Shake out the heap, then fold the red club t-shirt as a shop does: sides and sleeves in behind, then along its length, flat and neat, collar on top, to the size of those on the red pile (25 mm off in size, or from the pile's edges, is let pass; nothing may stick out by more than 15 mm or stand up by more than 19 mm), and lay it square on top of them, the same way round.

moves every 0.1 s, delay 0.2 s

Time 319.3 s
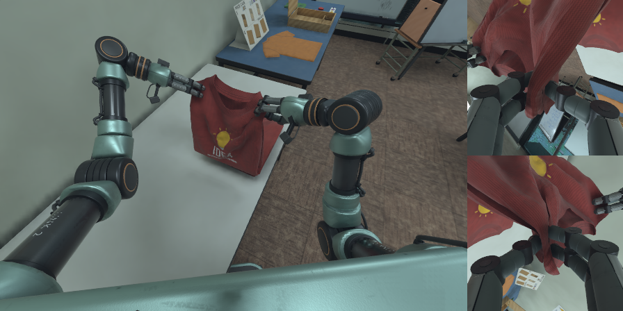C553 R523588355441554561431427497004t500489645i512510646m488510646e569622276 L475588380586550509462551577001t500507641i512489646m488489646e432590302 E494554

R506502505500501499500 L505503505
R505503504 L505503504
R504505503501501499500 L504505503
R502507502 L502506503501499501500
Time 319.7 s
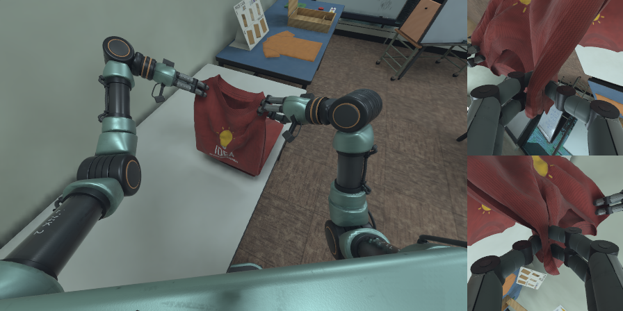C553 R525589357442554561431428498004t500489645i512511646m488510646e574621276 L477589383586551510461551577001t500507641i512489646m488489646e434589303 E494554

R502507502 L502507502
R502508502500500499500 L502507502501499501500
R502508502 L502508502501499501500
R501507503501501499500 L501507502501499501500
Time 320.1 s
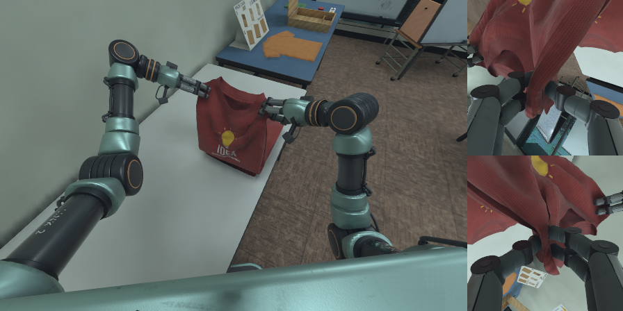C553 R527593359443554562430429498004t500489645i512510646m488510646e575622275 L479593385585551511460550577001t500507641i512489646m488489646e435588303 E494554

R502506504 L502507503501499501500
R503506504 L503506504501499501500
R504506505 L504506505501499501500
R504506506500500499500 L504505505501499501500
